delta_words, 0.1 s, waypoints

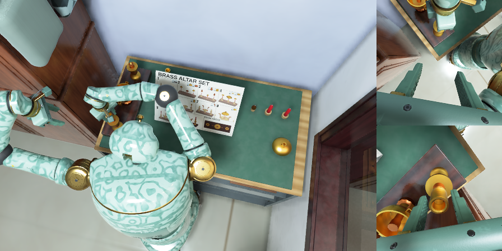R -399 1246 512, 0 100 0, -68 0 -74, 40. L -535 1034 426, 28 95 15, 45 1 -89, 58. Base. Camera 1444, -2 94 35, 100 2 0

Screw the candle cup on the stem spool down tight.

R right 0 tipaway 0 close 17 L right 0 tipaway 0 B500500500
